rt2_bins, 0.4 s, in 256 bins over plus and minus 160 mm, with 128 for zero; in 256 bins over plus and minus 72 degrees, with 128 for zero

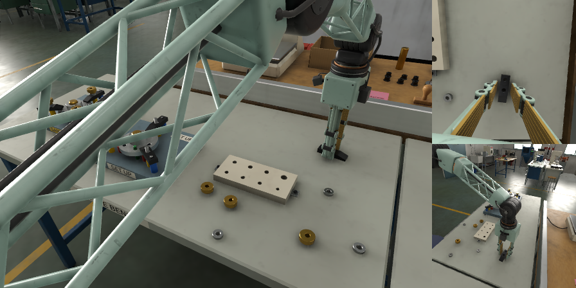R 1084 -116 28, 0 0 -100, 99 -13 0, 42. Base. Camera 287 -204 579, 69 43 -58, 50 -86 -5

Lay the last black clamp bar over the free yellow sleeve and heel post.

0 128 128 128 128 128 128 234 128 128 128
